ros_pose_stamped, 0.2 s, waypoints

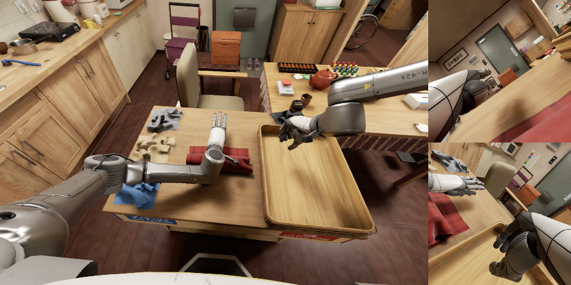R 560 -241 137, 0 0 -100, 93 37 0, 26, tips 15 29 134, 25 71 136, 7 72 135, -11 72 132. L 674 9 12, 57 -2 -82, -82 3 -57, 39, tips 31 -105 101, 29 -155 105, 5 -166 110, -19 -156 105. Base. Camera 133 4 642, 63 4 -78, 7 -100 0
right_pose: {position: {x: 0.5601, y: -0.2406, z: 0.1373}, orientation: {x: -0.560, y: -0.828, z: 0.000, w: 0.002}}
right_gripper: {position: 0.0261}
right_thumb: {thumb_x: 0.0151, thumb_y: 0.0294, thumb_z: 0.1343}
right_index: {index_x: 0.0246, index_y: 0.0714, index_z: 0.1357}
right_middle: {middle_x: 0.0068, middle_y: 0.0720, middle_z: 0.1351}
right_ring: {ring_x: -0.0112, ring_y: 0.0719, ring_z: 0.1315}
left_pose: {position: {x: 0.6742, y: 0.0087, z: 0.0117}, orientation: {x: -0.662, y: 0.686, z: -0.217, w: 0.208}}
left_gripper: {position: 0.0392}
left_thumb: {thumb_x: 0.0305, thumb_y: -0.1050, thumb_z: 0.1007}
left_index: {index_x: 0.0289, index_y: -0.1552, index_z: 0.1049}
left_middle: {middle_x: 0.0047, middle_y: -0.1656, middle_z: 0.1098}
left_ring: {ring_x: -0.0187, ring_y: -0.1563, ring_z: 0.1050}
base: {forward: 0.0000, left: 0.0000, turn_left: 0.000}

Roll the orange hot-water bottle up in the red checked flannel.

right_pose: {position: {x: 0.5600, y: -0.2405, z: 0.1375}, orientation: {x: -0.560, y: -0.828, z: -0.001, w: 0.002}}
right_thumb: {thumb_x: 0.0152, thumb_y: 0.0288, thumb_z: 0.1347}
right_index: {index_x: 0.0246, index_y: 0.0720, index_z: 0.1351}
right_middle: {middle_x: 0.0064, middle_y: 0.0724, middle_z: 0.1355}
right_ring: {ring_x: -0.0111, ring_y: 0.0719, ring_z: 0.1315}
left_pose: {position: {x: 0.6572, y: 0.0086, z: 0.0248}, orientation: {x: -0.662, y: 0.684, z: -0.222, w: 0.209}}
left_thumb: {thumb_x: 0.0303, thumb_y: -0.1050, thumb_z: 0.1006}
left_index: {index_x: 0.0290, index_y: -0.1553, index_z: 0.1050}
left_ring: {ring_x: -0.0186, ring_y: -0.1563, ring_z: 0.1050}
base: {forward: 0.0000, left: 0.0002, turn_left: 0.000}
